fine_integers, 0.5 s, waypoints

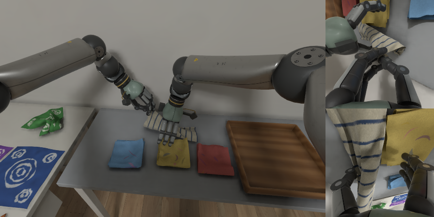R 584 35 30, -18 24 -96, -98 -4 17, 99, tips 0 -59 145, 23 58 147, 0 58 147, -23 57 147. L 637 108 111, 0 -59 -81, 1 81 -58, 0, tips 0 5 145, 23 8 143, 0 -10 150, -23 7 143. Base. Camera 140 9 550, 75 7 -66, 9 -100 0
58405,3536,3031,-21820,21502,4569,9939,0,-5933,14528,2303,5778,14687,0,5777,14690,-2303,5727,14700,63696,10809,11102,122,29827,-9634,0,0,473,14492,2303,758,14288,0,-1033,14951,-2303,713,14318,0,0,0

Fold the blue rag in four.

58205,3519,3031,-21782,21507,4594,10031,0,-5919,14527,2303,5817,14681,0,5815,14684,-2303,5765,14694,63679,11008,11102,84,29847,-9782,0,0,-1021,13690,2303,790,14269,0,618,14292,-2303,704,14316,-36,5,1
